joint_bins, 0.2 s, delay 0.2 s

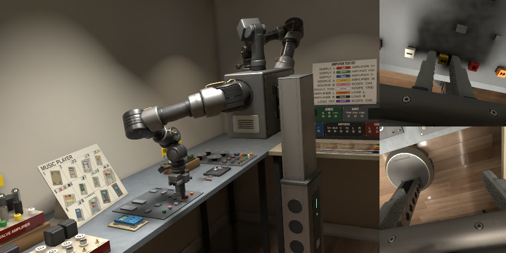R joints 9 135 5 129 -69 43 136, 305 -465 436, 0 0 -100, 0 -100 0, 110. L joints 79 35 -117 124 -66 -25 -2, 361 243 20, 0 0 -100, 5 -100 0, 21. Torso joints 792. Base. Camera -643 1602 623, 55 -82 -16, -83 -55 -9

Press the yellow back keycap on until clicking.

128 128 128 128 128 128 128 255 128 128 128 128 128 128 128 15 128 128 128 128
